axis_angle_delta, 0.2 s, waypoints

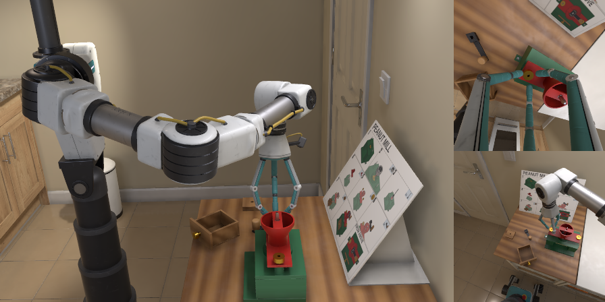R 516 -154 140, -2 -17 -99, -5 -98 17, 33, tips 0 -23 200, 20 11 199, -20 12 200. Camera 430 -1231 779, -2 92 -40, 100 0 -6

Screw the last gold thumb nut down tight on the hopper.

position: 0.0 0.0 0.0; rotation: 0.31 0.07 -0.95 0.1; gripper: 1.4; thumb: 0.0 1.2 0.0; index: -0.9 -0.5 0.0; middle: 1.0 -0.6 0.0
